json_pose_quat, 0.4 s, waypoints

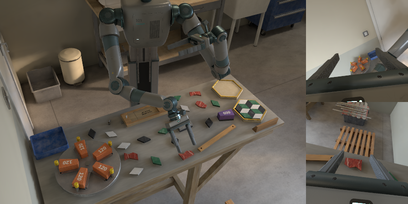R 794 113 935, 66 27 -70, 38 -92 0, 90. L 529 79 1398, 23 -96 -13, -94 -19 -30, 128. Base. Camera 1793 -266 2235, -72 13 -68, 17 99 1
{"right": {"position": [0.794, 0.113, 0.935], "rotation": [0.074, -0.905, -0.180, -0.377], "gripper": 0.090}, "left": {"position": [0.529, 0.079, 1.398], "rotation": [0.322, 0.514, -0.551, 0.574], "gripper": 0.128}, "base": [0.000, 0.000, 0.000]}

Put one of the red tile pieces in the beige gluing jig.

{"right": {"position": [0.792, 0.122, 0.872], "rotation": [0.070, -0.907, -0.171, -0.377]}}
